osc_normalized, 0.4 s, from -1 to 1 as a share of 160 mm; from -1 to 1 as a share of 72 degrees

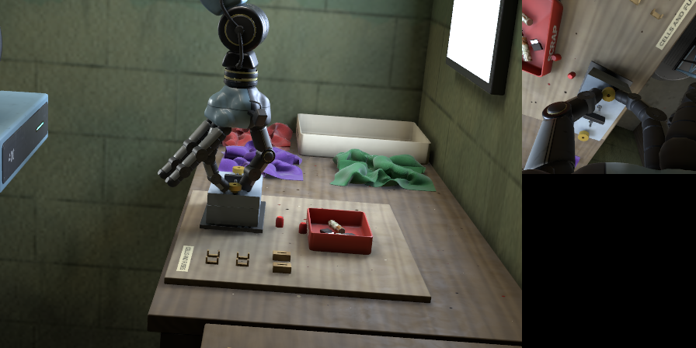R 504 275 904, 1 0 -100, -94 -33 -1, 20, tips 0 -23 175, 30 127 155, 0 20 177, -30 123 158. Camera 444 -1261 1326, 7 96 -26, 100 -5 7

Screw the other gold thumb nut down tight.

[0.002, 0.003, 0.028, -0.001, 0.001, 0.305, 0.71, 0.000, -0.058, 0.017, 0.000, -0.005, -0.002, 0.000, 0.079, 0.026, 0.000, -0.009, 0.016]
